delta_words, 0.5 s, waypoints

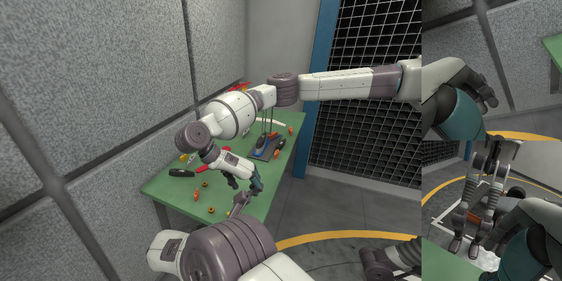R 72 452 475, 15 97 18, 90 -5 -43, 34, tips 21 31 153, 34 85 155, 9 86 154. L -90 432 227, 5 97 23, 96 2 -29, 45, tips 21 -25 153, 33 -91 154, 9 -90 154. Base. Camera 1422, -4 49 87, 100 8 0

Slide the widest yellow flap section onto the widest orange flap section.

R left 3 down 42 near 11 tipaway 2 ccw 37 tipleft 2 open 1t500500500 L down 1 close 1t500500500i500500500m500500500 B500500500
